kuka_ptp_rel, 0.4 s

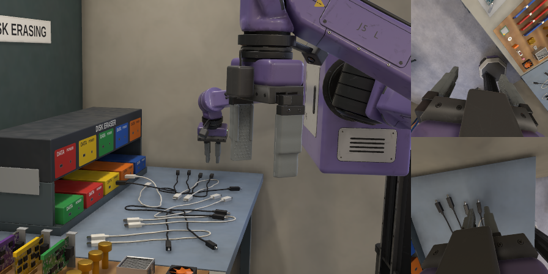R joints 119 104 51 98 -85 -98 125, 360 -633 929, -3 -27 -96, -100 9 0, 23. L joints 104 117 105 121 -10 -160 105, 260 520 1160, 0 0 -100, 48 -88 0, 94. Torso joints 815. Base. Camera 298 1196 1292, 5 -99 -16, -100 -5 2

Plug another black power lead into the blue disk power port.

R: PTP_REL {A1 -0.21, A2 -0.58, A3 -0.88, A4 -0.58, A5 -0.43, A6 1.45, A7 -0.31}
